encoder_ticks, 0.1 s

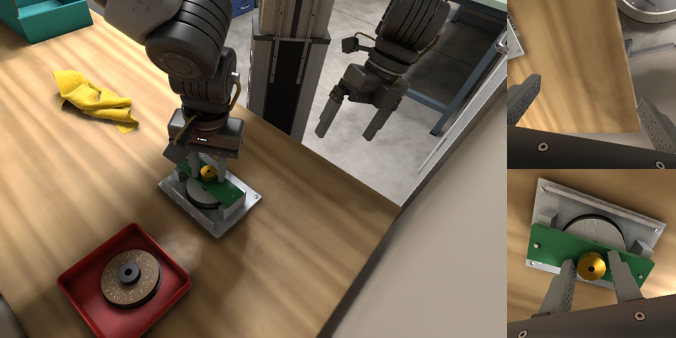R joints 71 26 -120 104 -56 -26 -4, 386 -200 70, 0 0 -100, -19 -98 0, 37. L joints -12 1 -32 122 8 -95 39, 319 58 118, 18 -24 -95, -26 92 -28, 110. Torso joints 925. Camera 746 -163 514, -64 8 -77, 3 100 8
2851,2340,684,3232,1409,1756,2007,37,1910,2060,1679,3436,2144,969,2495,110,925

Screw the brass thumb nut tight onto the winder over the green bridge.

2876,2326,639,3236,1442,1766,1693,37,1910,2060,1680,3436,2144,969,2495,110,925
